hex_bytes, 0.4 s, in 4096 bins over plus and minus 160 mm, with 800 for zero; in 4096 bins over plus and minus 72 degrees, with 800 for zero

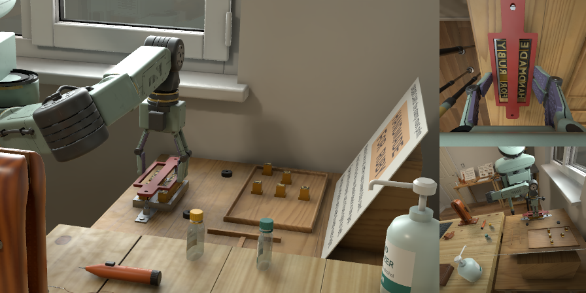R -100 525 1439, 0 100 0, 97 0 -22, 75. Base. Camera 585, 1 31 95, 100 -4 0

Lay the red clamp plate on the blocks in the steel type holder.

80C8018847FB80D7F173B800800800
